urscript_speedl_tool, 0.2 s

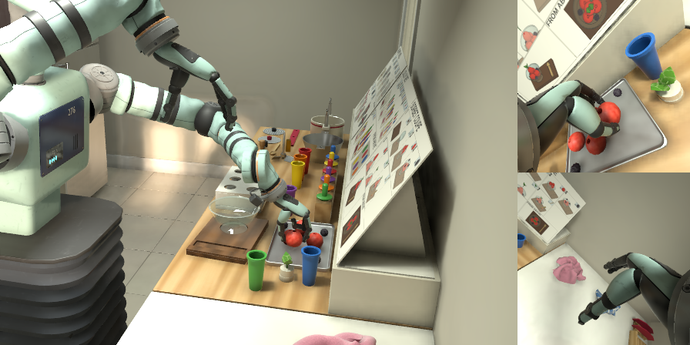R -83 235 812, 0 100 0, 98 0 -19, 81, tips 13 -10 103, 18 89 104, 3 90 105. L 108 641 1218, 1 100 0, -100 1 1, 22, tips 12 -15 104, 13 -62 105, 5 -36 57. Base. Camera 697, 1 36 93, 100 -3 0

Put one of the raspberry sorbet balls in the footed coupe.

speedl(in_tool([0.000, 0.000, 0.000, 0.00, 0.00, 0.00]), a=5) # right
rq_move(0) # right
set_thumb([0.000, 0.000, 0.000]) # right
set_index([0.000, 0.000, 0.000]) # right
set_middle([0.000, 0.000, 0.000]) # right
speedl(in_tool([-0.114, 0.124, -0.127, -0.03, 0.00, -0.10]), a=5) # left
rq_move(232) # left
set_thumb([0.000, 0.000, 0.000]) # left
set_index([0.000, 0.000, 0.000]) # left
set_middle([0.000, 0.000, 0.000]) # left
set_base([0.000, 0.000, 0.00])
